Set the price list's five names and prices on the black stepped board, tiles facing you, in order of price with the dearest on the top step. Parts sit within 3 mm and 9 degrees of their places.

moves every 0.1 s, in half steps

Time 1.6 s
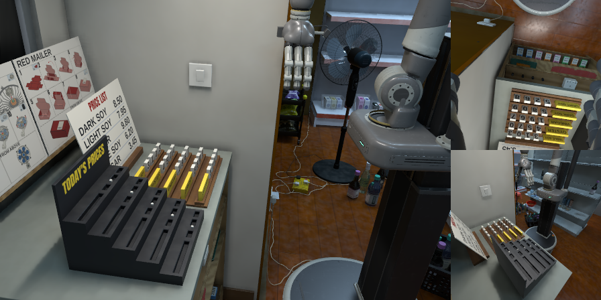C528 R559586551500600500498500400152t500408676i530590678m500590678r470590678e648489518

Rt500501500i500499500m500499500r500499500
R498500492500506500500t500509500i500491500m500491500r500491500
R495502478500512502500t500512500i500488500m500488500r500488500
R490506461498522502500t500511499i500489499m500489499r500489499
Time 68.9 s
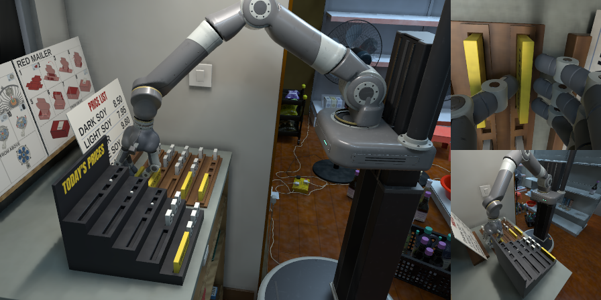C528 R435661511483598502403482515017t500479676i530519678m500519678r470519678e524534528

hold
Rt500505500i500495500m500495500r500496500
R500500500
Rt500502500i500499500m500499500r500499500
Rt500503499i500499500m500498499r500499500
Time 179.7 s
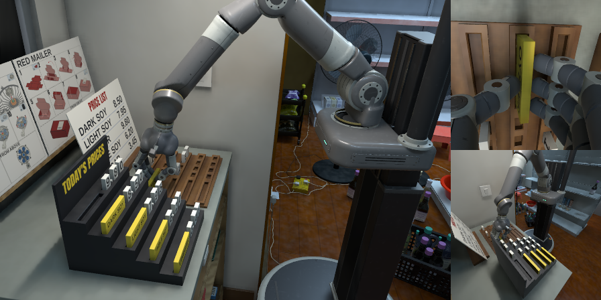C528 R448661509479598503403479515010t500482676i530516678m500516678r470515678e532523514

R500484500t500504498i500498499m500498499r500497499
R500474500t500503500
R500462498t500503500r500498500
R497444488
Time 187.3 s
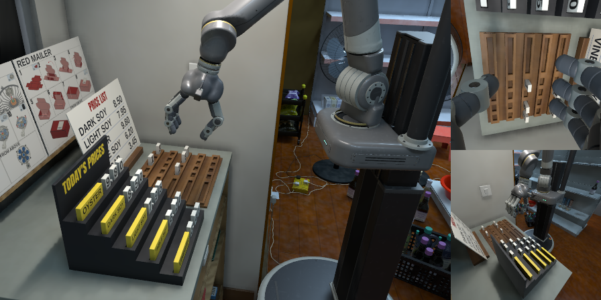C528 R479611494474596504405473514064t500455676i530542678m500543678r470543678e579493512

hold
R500500500500500498500
hold
hold
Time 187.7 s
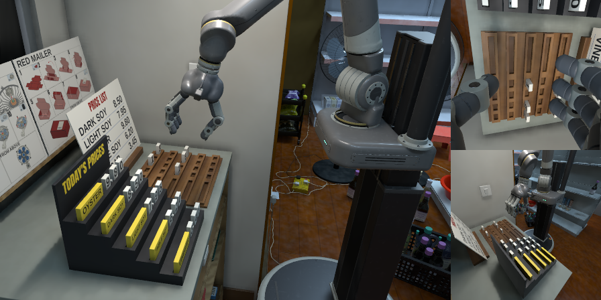C528 R480611494475597504404474514064t500455676i530542678m500543678r470543678e579493512

hold
hold
hold
hold
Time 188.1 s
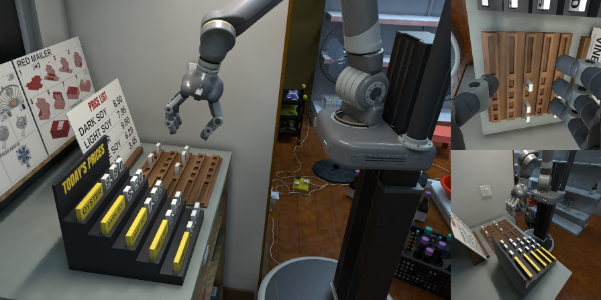C528 R480611494475597504404474514064t500455676i530542678m500543678r470543678e579493512

hold
hold
hold
hold
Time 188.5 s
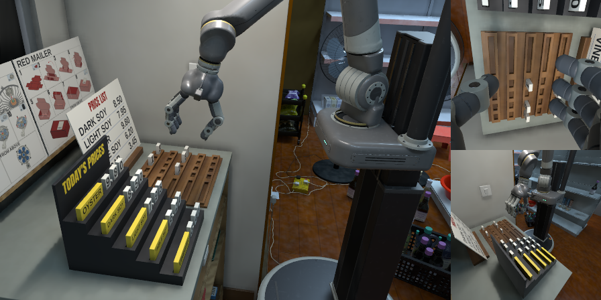C528 R479611494475597504404474514064t500455676i530542678m500543678r470543678e579493512

done
